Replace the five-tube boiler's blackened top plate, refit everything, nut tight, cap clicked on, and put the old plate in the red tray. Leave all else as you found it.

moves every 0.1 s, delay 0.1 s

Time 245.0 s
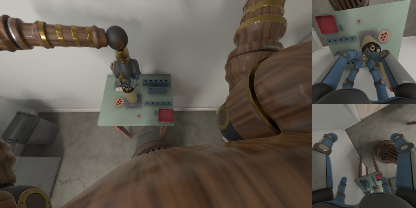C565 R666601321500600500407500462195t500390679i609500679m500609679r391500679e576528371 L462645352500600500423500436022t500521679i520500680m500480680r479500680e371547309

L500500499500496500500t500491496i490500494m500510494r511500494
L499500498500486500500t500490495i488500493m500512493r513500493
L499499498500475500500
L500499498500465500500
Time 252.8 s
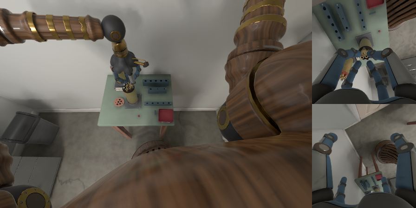C565 R666601321500600500407500462195t500390679i609500679m500609679r391500679e576528371 L462637352500600500524500403032t500526679i525500679m500474679r474500679e370544307

L499499498500547500500
L499499498500547500500
L500499499500546500500
L500500499500546500500
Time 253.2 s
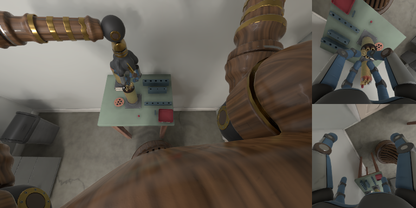C565 R666601321500600500407500462195t500390679i609500679m500609679r391500679e576528371 L462637353500600500455500411032t500526679i525500679m500474679r474500679e370546307

L500500498500543500500
L499499498500535500500
L499499498500524500500
L499499499500511500500
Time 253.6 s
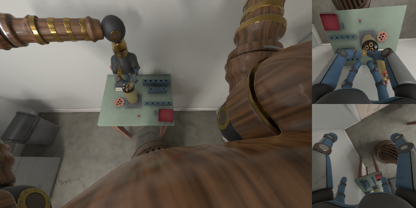C565 R666601321500600500407500462195t500390679i609500679m500609679r391500679e576528371 L462637352500600500421500438032t500526679i525500679m500474679r474500679e369548307

hold
hold
hold
L499504498
L499510497
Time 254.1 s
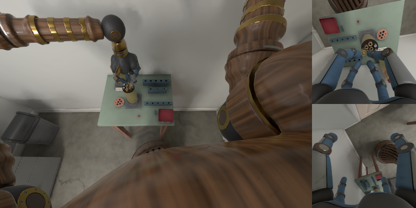C565 R666601321500600500407500462195t500390679i609500679m500609679r391500679e576528371 L462637353500600500420500440032t500526679i525500679m500474679r474500679e369548307

L499516497
L499518498
L499515499
L499509499
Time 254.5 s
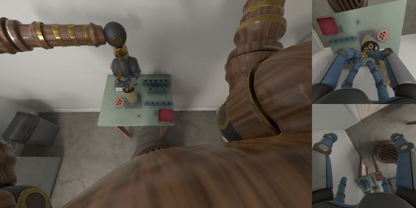C565 R666601321500600500407500462195t500390679i609500679m500609679r391500679e576528371 L462644352500600499420500440032t500526679i525500679m500474679r474500679e370552308

L499504498
hold
hold
hold
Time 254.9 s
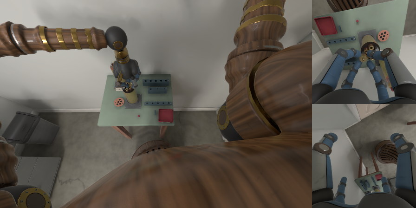C565 R666601321500600500407500462195t500390679i609500679m500609679r391500679e576528371 L462646352500600500420500440032t500526679i525500679m500474679r474500679e369553308

L499499499501499500500t500494500i494500500m500505500r505500500
L499499499501498500500
L500499498500498500500t500494500r506500500
L500500498500498500500t500494500i499500499m500500499r506500500
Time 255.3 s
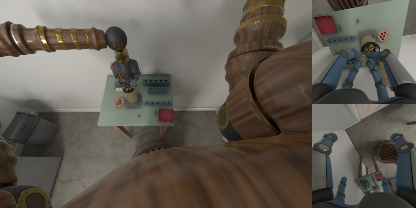C565 R666601321500600500407500462195t500390679i609500679m500609679r391500679e576528371 L462646352500600500421500438023t500520679i522500680m500477679r479500679e369552308

L499500499500498500500t500498500r506500500
L499500499500498500500t500497498i494500497m501505498r504500498
L499500498500498500500t500495496i488500495m500511496r507500495
L499500498500496500500t500494496i487500494m500512495
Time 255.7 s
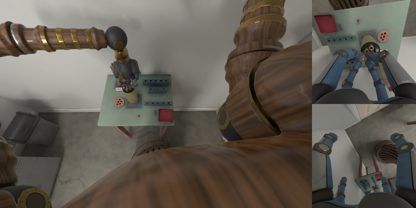C565 R666601321500600500407500462195t500390679i609500679m500609679r391500679e576528371 L462646352500600500423500436021t500519679i522500679m500478679r481500679e370552308

L499499498500487500500i489499495m500510496r508500495
L499499499500477500500
L499499499500465500500i489499495
L499499499500456500500t500493497i487498494m500511495r509500495
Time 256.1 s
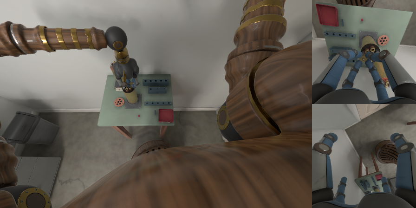C565 R666601321500600500407500462195t500390679i609500679m500609679r391500679e576528371 L462646352500600500457500410021t500518679i521501679m500478679r481500678e369552308

L499499499500453500500t500492496i486498493m500512494r510500494
L499499499500452500500m500513494r511500494
L499499499501452500500
L499499499501453500500
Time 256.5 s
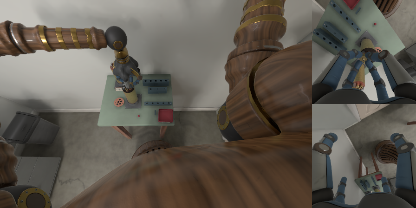C565 R666601321500600500407500462195t500390679i609500679m500609679r391500679e576528371 L462646352500600500528500404020t500518679i521501679m500479679r481500678e370552308

L499499499500461500500
L499499499500471500500
L499500499500484500500
hold
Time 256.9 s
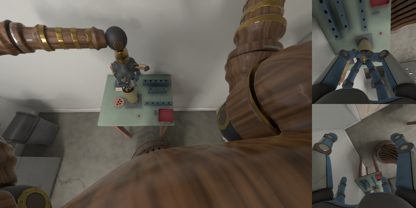C565 R666601321500600500407500462195t500390679i609500679m500609679r391500679e576528371 L462646352500600500560500420020t500518679i521501679m500479679r481500678e370551308

hold
L499495498
L499490498
L499486499
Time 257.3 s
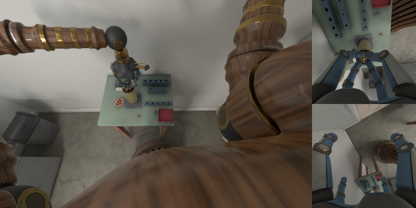C565 R666601321500600500407500462195t500390679i609500679m500609679r391500679e576528370 L462644352500600500560500420011t500515677i516500677m500484677r486500676e370550308

L499482498t500494497i489497495m501509495r505500498
L499482495500497500500i497501499m500501499r501500500
L498482491500494500500i497501499m500502499r503500499
L494494478500490500500t500501503i502501504m500498504r498500504e491498492
